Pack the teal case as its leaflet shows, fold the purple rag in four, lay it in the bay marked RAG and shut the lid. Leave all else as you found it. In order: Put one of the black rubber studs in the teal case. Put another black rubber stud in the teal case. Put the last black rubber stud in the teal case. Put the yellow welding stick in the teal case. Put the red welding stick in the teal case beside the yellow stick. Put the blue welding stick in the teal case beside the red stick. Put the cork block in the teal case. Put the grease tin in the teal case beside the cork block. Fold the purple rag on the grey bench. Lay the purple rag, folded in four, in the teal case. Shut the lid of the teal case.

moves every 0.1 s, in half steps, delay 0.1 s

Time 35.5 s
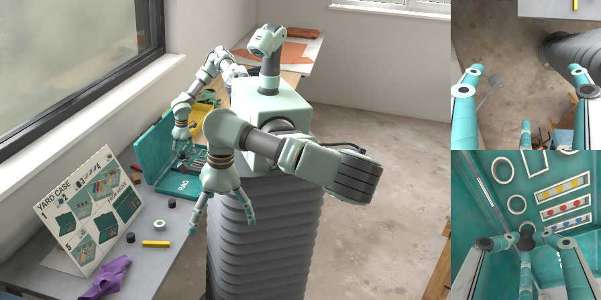C531 R452757657500600500538500407026t500480646i518511646m481511646e496648682 L498664438500600500473500596142t500582647i571459647m429459647e560612405

hold
hold
R503498496
R503498494
hold
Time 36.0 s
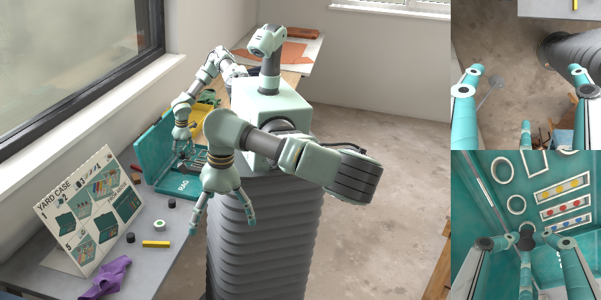C531 R453757656500600500538500407026t500480646i518511646m481511646e496648682 L498664438500600500473500596142t500582647i571459647m429459647e560612405

R502498498
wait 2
R501516496
R501534494500500498500
R501546494i490494495m513493493
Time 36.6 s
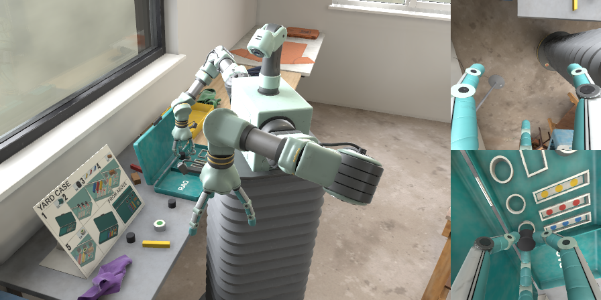C531 R453758656500600500538500407026t500480646i518511646m481511646e494649682 L498664438500600500473500596142t500582647i571459647m429459647e560612405

R501544496
R502538498
R502532498
R504520501i489495495m511493494
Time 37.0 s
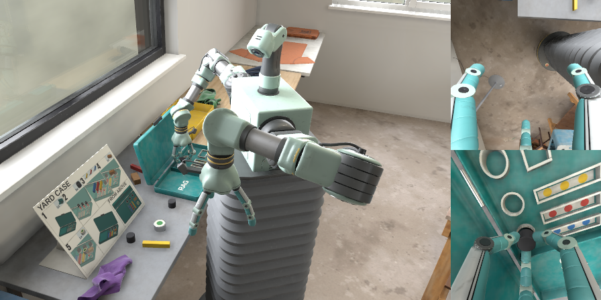C531 R452765655501600500538500407026t500480646i519511646m482511646e488652680 L498664438500600500473500596142t500582647i571459647m429459647e560612405

hold
hold
hold
Rt500507497i492495496m509495496
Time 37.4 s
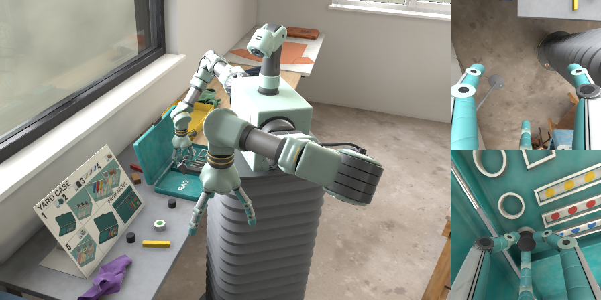C531 R453768655501600500538500407026t500480646i518511646m481511646e487653680 L498664438500600500473500596142t500582647i571459647m429459647e560612405

Rt500502499i497498499m503498499
Rt500499500i501500500m499500500
Rt500498500i502501500m498501500
Rt500497500i503502500m498502500
Rt500496500i503502500m497502500
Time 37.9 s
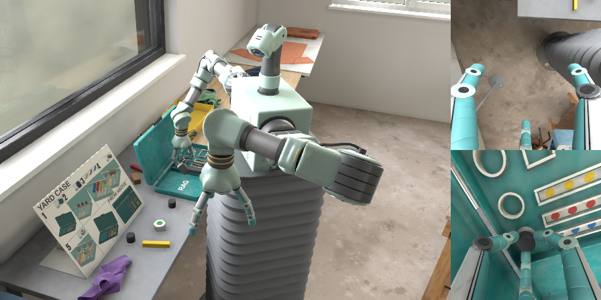C531 R453767655501600500538500407031t500478647i520512646m479512646e487653680 L498664438500600500473500596142t500582647i571459647m429459647e560612405

Rt500494500i504502500m496503500
Rm498501500
Rm499500500
hold
R502496500m499500501
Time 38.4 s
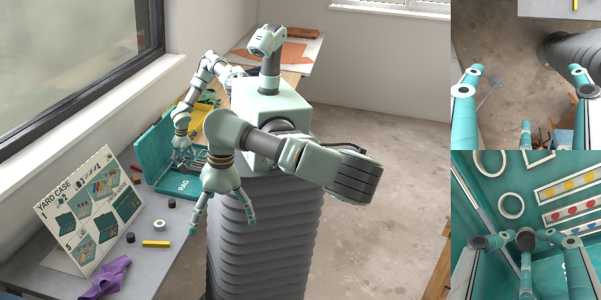C531 R453767655501600500538500407041t500472647i524514646m475514646e487653680 L498664438500600500473500596142t500582647i571459647m429459647e560612405

R502480500
R500460498
R498436486
R494424464i501500501
R484430426
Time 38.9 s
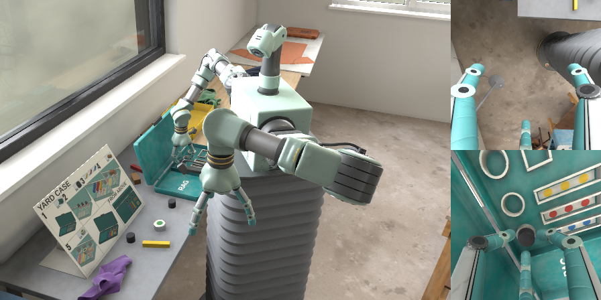C531 R452763655501600500538500407042t500471647i524514646m475515647e490651681 L498664438500600500473500596142t500582647i571459647m429459647e560612405

R474446392500498500500
R467468364500496500500
R464482354
R463492350500496500500e376534444
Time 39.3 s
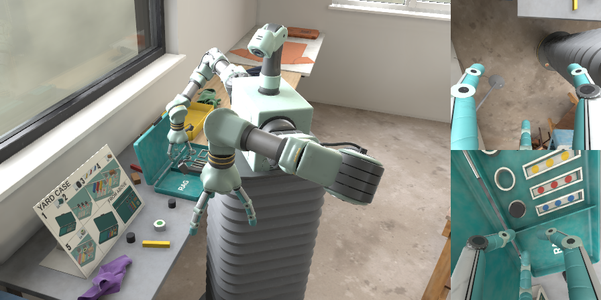C531 R449753640500600500538500408042t500471647i525514647m475514647e487651680 L498664438500600500473500596142t500582647i571459647m429459647e560611405

R463496350e371534433
R463496350e366532418
R465498350500498500500
R463498350500496500500
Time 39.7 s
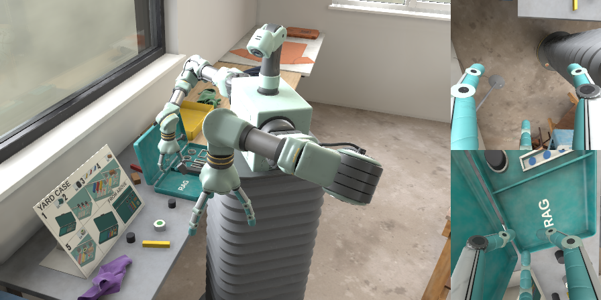C531 R442753616501600501540500408042t500471647i525514647m475514647e467657670 L498664438500600500473500596142t500582647i571459647m429459647e560612405

R463498350
R461496351500496502500
R463496350500496502500e402524373
R461496351498496502500
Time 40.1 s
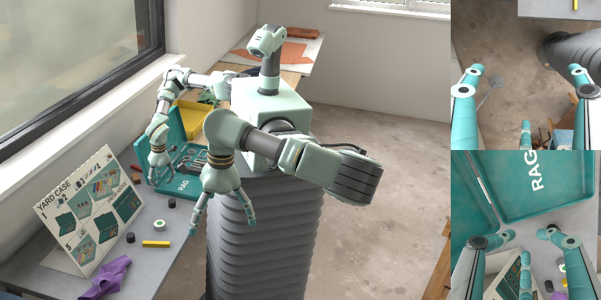C531 R436753591501600501542501409042t500471647i525514647m475514647e447663653 L498664438500600500473500596142t500582647i571459647m429459647e560612406

R461494351498496500500
R461494351498496500500
R461494351
R460496353498496502500
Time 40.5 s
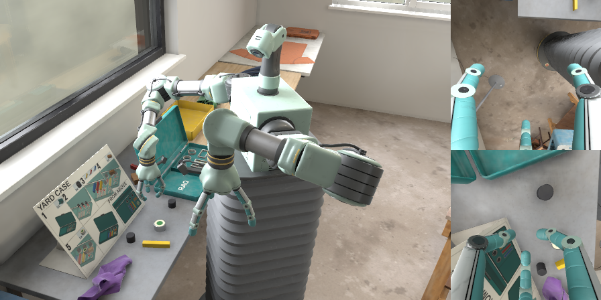C531 R428752567500600501544501410042t500471647i525514647m475514647e434666631 L498664438500600500473500596142t500582647i571459647m429459647e560612405

R460500355498496500500e464512356
R463508360
R466516370500496500500
R474526402500496502500
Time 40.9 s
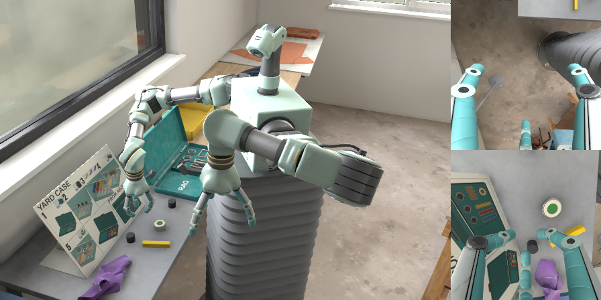C531 R421753539501600500546500411042t500471647i525514647m475514647e427670602 L498665437500600500473500596142t500582647i571459647m429459647e560612405

R483532436
R493526470
hold
hold
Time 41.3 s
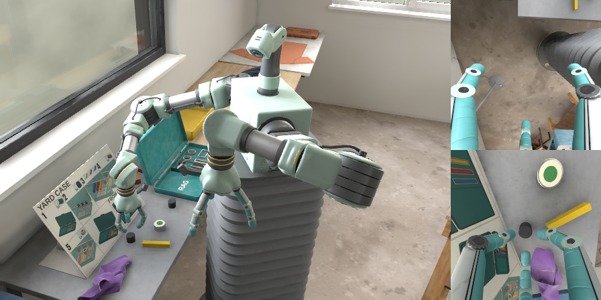C531 R418757528500600501547501412042t500471647i525514647m475514647e427673593 L498665437500600500473500596142t500582647i571459647m429459647e560612405

hold
hold
hold
hold
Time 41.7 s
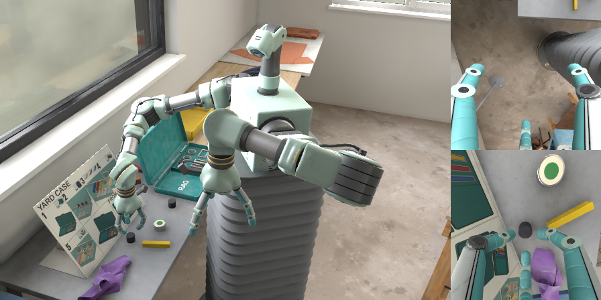C531 R418758528500600500547500412042t500471647i525514647m475514647e427673593 L498665438500600500473500596142t500582647i571459647m429459647e560612405

hold
R501496506
hold
hold
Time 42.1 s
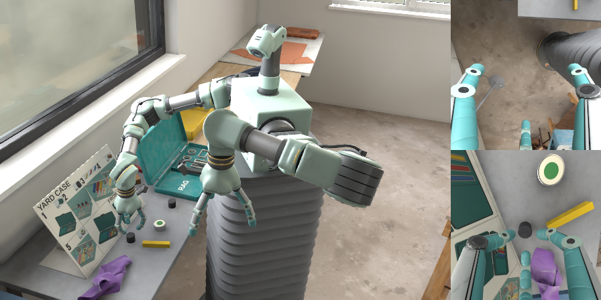C531 R418758528500600500547500412042t500471647i525514647m475514647e427673593 L498665437500600500473500596142t500582647i571459647m429459647e560612405

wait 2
R502510502
R500524502
R500540502
R499546504
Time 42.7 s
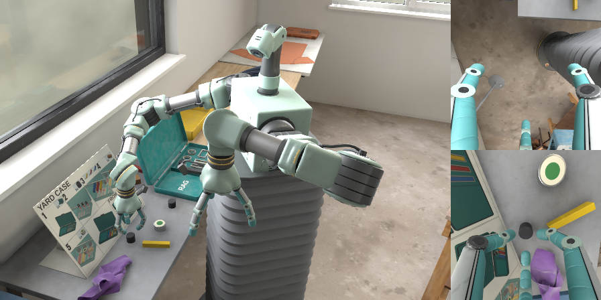C531 R418760529500600500547500412042t500471647i525514647m475514647e428675593 L498665437500600500473500596142t500582647i571459647m429459647e560612405

R499546504
R501540504
R502524502
hold
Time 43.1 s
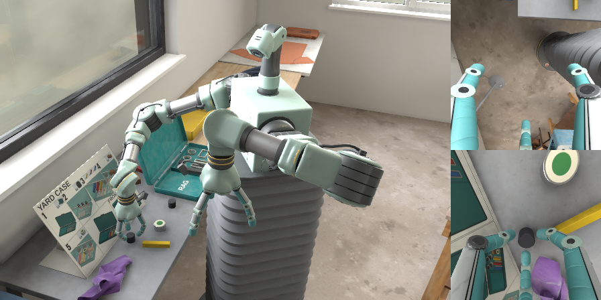C531 R417768529500600500547500412042t500471647i525514647m475514647e429680592 L498665438500600500473500596142t500582647i571459647m429459647e560612405

hold
R502498502
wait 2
Rt500505500i495497500m505497500
hold
